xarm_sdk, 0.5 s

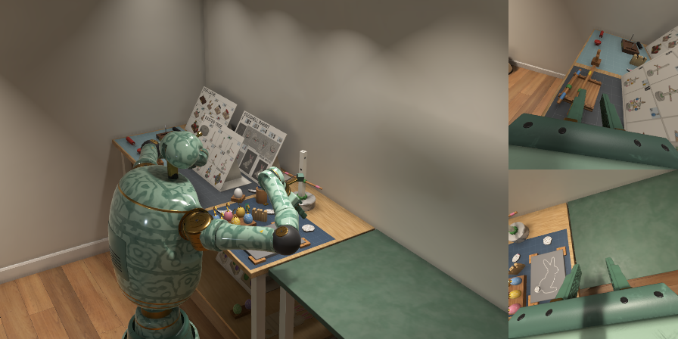R 486 -254 312, 61 -1 -79, -2 -100 -1, 46. L 480 746 124, -6 88 -46, 100 7 0, 27. Base. Camera -643 -1734 1368, 48 76 -43, 85 -53 0
right.set_servo_cartesian([486.1, -253.7, 311.8, -179.6, -37.4, -1.3])
right.set_gripper_position(353)
left.set_servo_cartesian([480.4, 746.4, 123.9, 179.7, -62.3, 94.6])
left.set_gripper_position(210)
base.move(0.0, 0.0, 0.0)

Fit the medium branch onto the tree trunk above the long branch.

right.set_servo_cartesian([486.0, -253.7, 312.1, -179.6, -37.4, -1.3])
left.set_servo_cartesian([445.5, 743.6, 78.8, 177.4, -60.1, 85.9])
base.move(-0.2, 0.2, 0.0)
